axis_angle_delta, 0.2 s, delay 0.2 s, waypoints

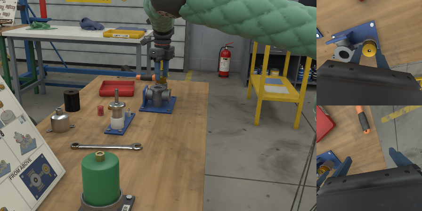R 821 -379 162, 0 0 -100, 0 -100 0, 110. L 756 -124 106, 0 0 -100, -38 -93 0, 39. Camera 399 1098 467, 27 -89 -36, -95 -30 2

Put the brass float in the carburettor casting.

right position: 0.0 0.0 0.0; rotation: -0.81 -0.59 0.03 0.1
left position: 0.0 0.0 -1.5; rotation: 0.99 0.11 -0.12 0.1; gripper: 3.0
